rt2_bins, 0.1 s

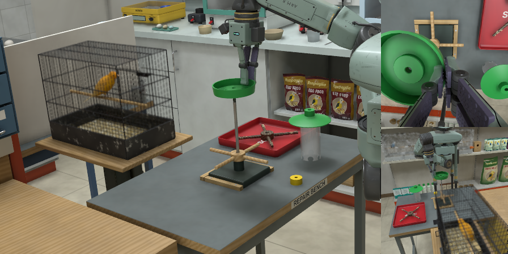R 731 -164 260, 0 10 -100, 6 -99 -10, 2. Base. Camera -331 1054 701, 69 -65 -33, -71 -70 -9

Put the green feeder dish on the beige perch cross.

0 128 128 123 128 128 128 255 128 128 128
